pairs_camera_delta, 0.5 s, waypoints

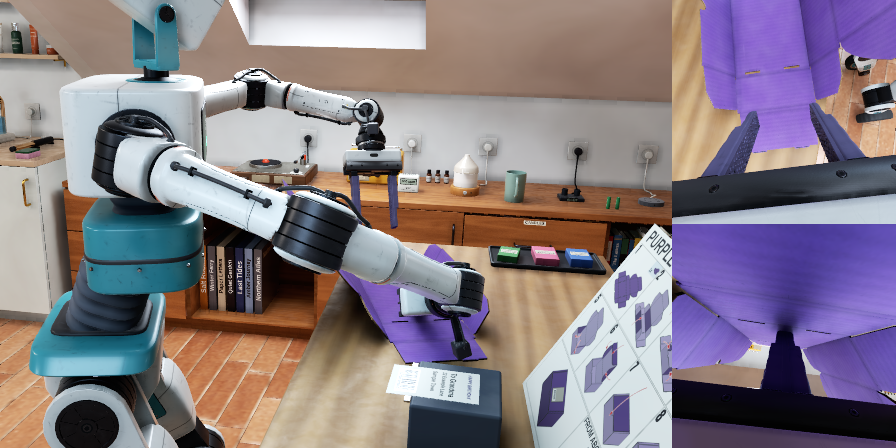R 150 154 1243, -14 21 97, -99 3 -15, 0. L 91 -2 1509, 5 98 -21, -99 2 -16, 70. Base. Camera 1350, 2 -96 -28

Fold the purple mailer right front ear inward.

R: position x=-2 y=+14 z=+1 rotation rx=-1.9 ry=-0.1 rz=+0.1 | L: position x=+97 y=+31 z=+4 rotation rx=+26.8 ry=+0.1 rz=+4.4 | base forward=+0 left=+0 turn_left=+0.0
